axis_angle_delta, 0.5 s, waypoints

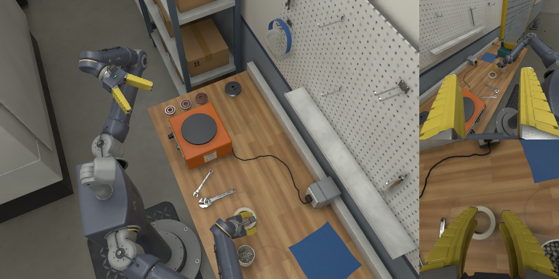R 556 -190 114, 60 18 -78, -2 -97 -24, 47. L 256 256 643, 60 -71 -37, -74 -67 8, 110. Camera 365 -589 1739, 7 48 -88, 96 -28 -7

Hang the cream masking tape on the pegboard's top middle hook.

right position: -1.9 0.9 -3.9; rotation: -0.75 0.55 -0.38 17.4; gripper: 4.6
left position: 0.0 0.0 0.0; rotation: -0.81 -0.40 -0.43 0.1
